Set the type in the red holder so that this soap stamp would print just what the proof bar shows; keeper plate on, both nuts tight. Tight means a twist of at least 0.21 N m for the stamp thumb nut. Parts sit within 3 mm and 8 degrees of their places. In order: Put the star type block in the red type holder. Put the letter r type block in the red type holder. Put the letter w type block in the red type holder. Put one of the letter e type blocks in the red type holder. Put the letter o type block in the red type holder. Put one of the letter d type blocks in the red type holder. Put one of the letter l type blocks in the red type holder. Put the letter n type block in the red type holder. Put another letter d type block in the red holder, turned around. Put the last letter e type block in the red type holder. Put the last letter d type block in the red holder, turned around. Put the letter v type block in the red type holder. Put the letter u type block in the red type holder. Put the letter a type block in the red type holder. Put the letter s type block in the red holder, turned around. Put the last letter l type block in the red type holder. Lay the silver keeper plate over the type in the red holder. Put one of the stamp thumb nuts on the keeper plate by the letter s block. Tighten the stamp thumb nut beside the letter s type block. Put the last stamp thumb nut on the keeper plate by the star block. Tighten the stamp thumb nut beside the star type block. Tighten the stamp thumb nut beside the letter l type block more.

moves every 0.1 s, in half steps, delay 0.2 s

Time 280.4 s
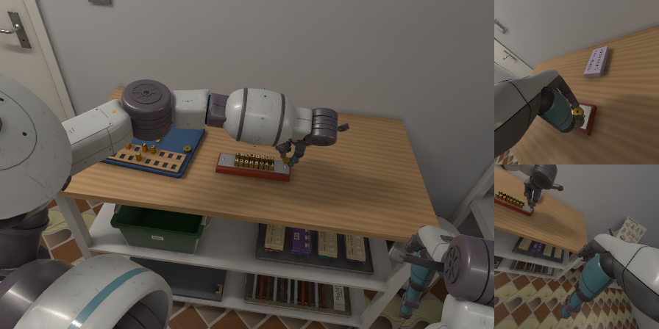C544 R588649333499600500543500590119t521487652i530630654m506630655e556672231 L544690458497600503555504416009t522463653i523422654m509445578e446625424

hold
hold
L501502502
L501506502
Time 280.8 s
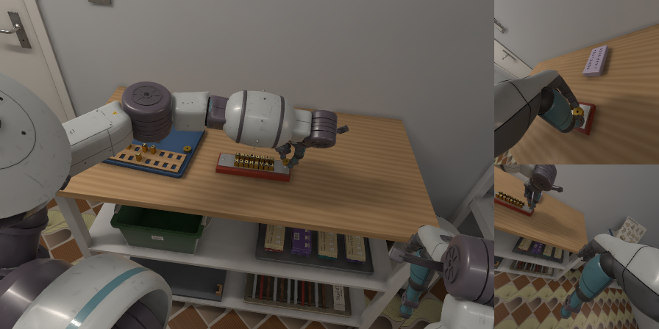C544 R588649333499600500543500590119t521487652i530630654m506630655e556672231 L544691458497600504555504416009t522463653i523422654m509445578e446626424

L500508500
L500508500
L500506500
L500506500
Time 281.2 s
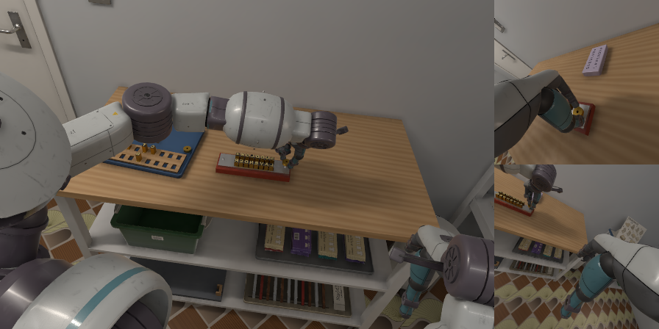C544 R588649333499600500543500590119t521487652i530630654m506630655e556672231 L544692458497600503555504416009t522463653i523422654m509445578e447626424

L500506500
L500506500
L500504500
L500504500
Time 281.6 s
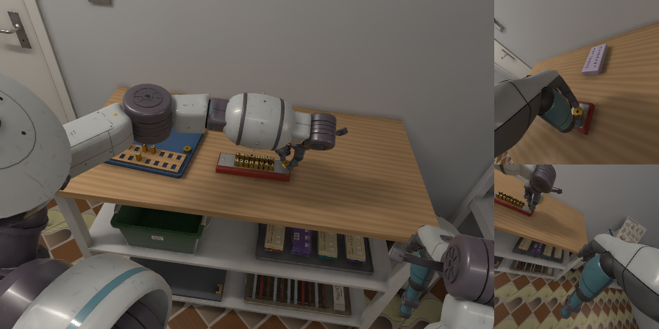C544 R588649333499600500543500590119t521487652i530630654m506630655e556672231 L544693459497600503555504416009t522463653i523422654m509445578e447627424

L500504500
L500506500
L500506500
L500498500
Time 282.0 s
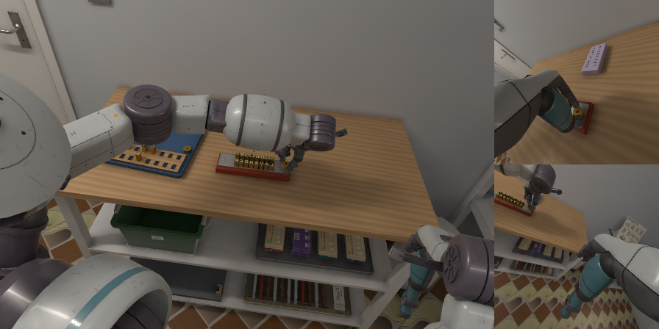C544 R588649333499600500543500590119t521487652i530630654m506630655e556672231 L544694459497600503555504416009t522463653i523421654m509445578e447628424

hold
hold
hold
hold
hold
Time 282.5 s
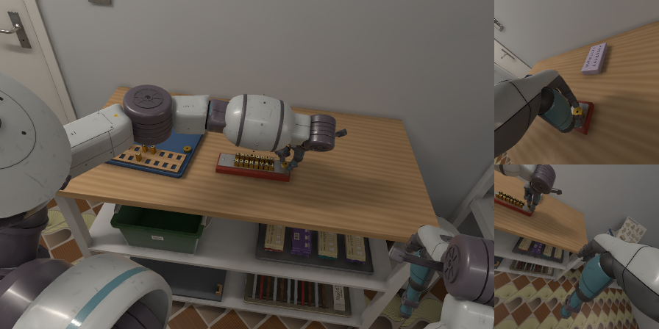C544 R588649333499600500543500590119t521487652i530630654m506630655e556672231 L544694458497600503555504416009t522463653i523421654m509445578e447628424

L502500499500504500500
L502500499500518500500
L500502500500534500500
L501504502500548500500
L501504502499556498500
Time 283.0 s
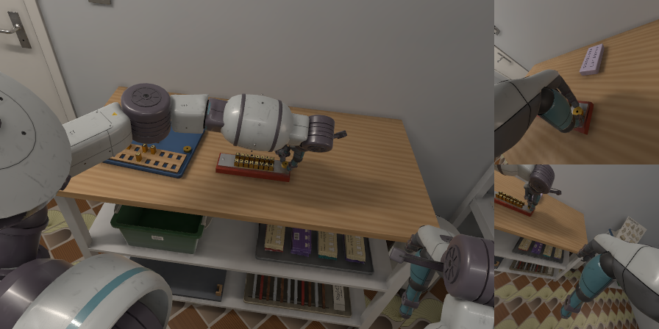C544 R588649333499600500543500590119t521487652i530630654m506630655e556672231 L544694458497600504548505412009t522462653i523421654m509445578e445627425

L501504502499558498500
L501504502499556498500
L501502502499550498500
L501502502499540498500
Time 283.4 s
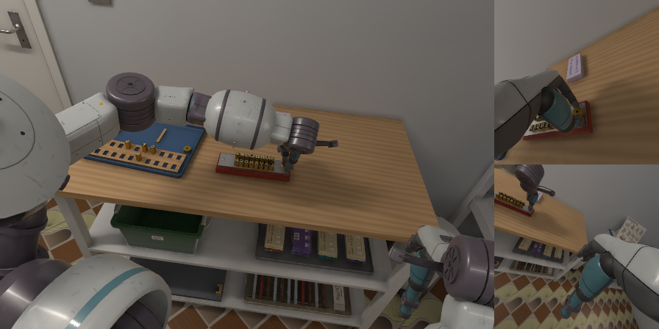C544 R588649333499600500543500590119t521487652i530630654m506630655e556672231 L544695459499600505511505401009t522462653i523421654m509445578e435625434

L503502501499522498500
hold
hold
L502500499500500500500
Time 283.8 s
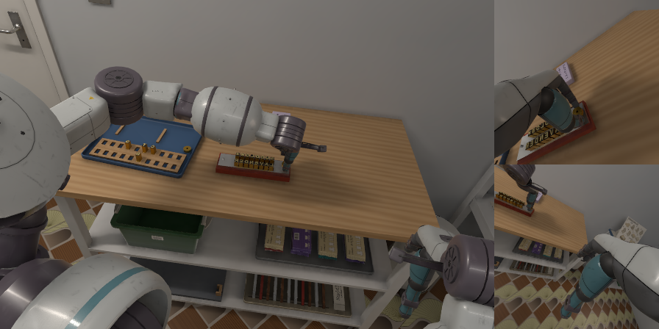C544 R588649333499600500543500590119t521487652i530630654m506630655e556672231 L544695458500600505488505401009t522462653i523421654m509445578e426625439

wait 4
L500500500
hold
hold
hold
L500500500
hold
hold
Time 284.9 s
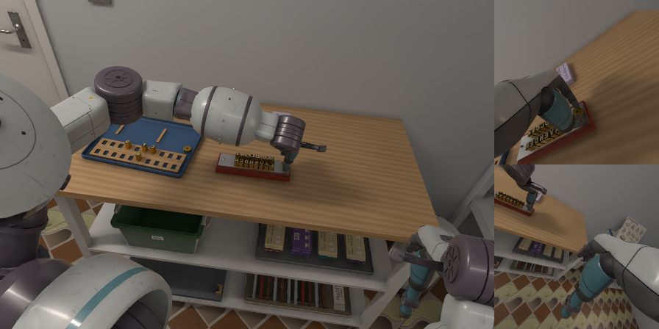C544 R588649333499600500543500590119t521487652i530630654m506630655e556672231 L544695458500600505488505401010t522463653i523420655m509445578e426625439

hold
Lt501492498i501508498
Lt500498500i500502500
Lt500501500i500499500
hold
Lt500501500i500499500
hold
Lt500503500i499497500
Lt500507500i499494500m500501505
Lt500506500i499495500m500502508
Lt500503500i500498500m500501511
Lm500500504
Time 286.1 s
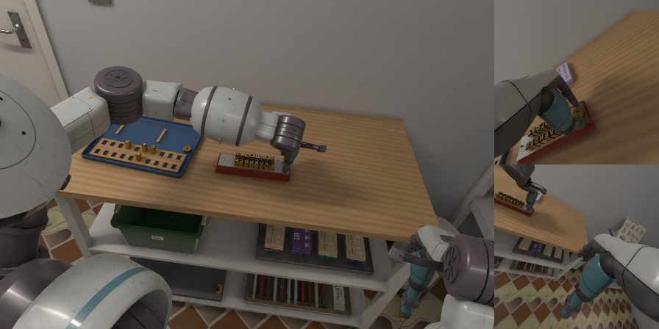C544 R588649333499600500543500590119t521487652i530630654m506630655e556672231 L544695458500600505488505401018t521469653i522415655m509445581e426625439

Lm500500503
Lm500500503
L501502502494500500500m500500503
L502506506489500500500m500500503
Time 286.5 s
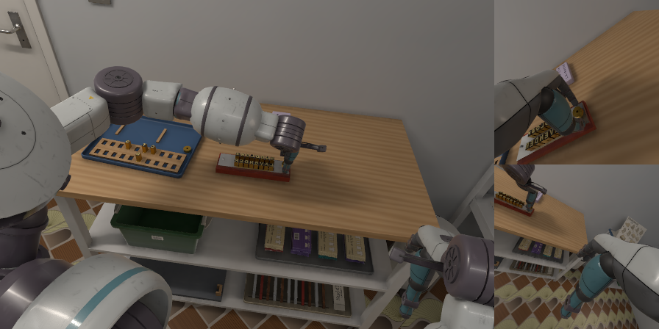C544 R588649333499600500543500590119t521487652i530630654m506630655e556672231 L544695458500600505488505401020t521470653i523414655m509446588e426625439

L502506518492498501500m500499502
L499502528m500499502
L483500529498500501500
L465500516
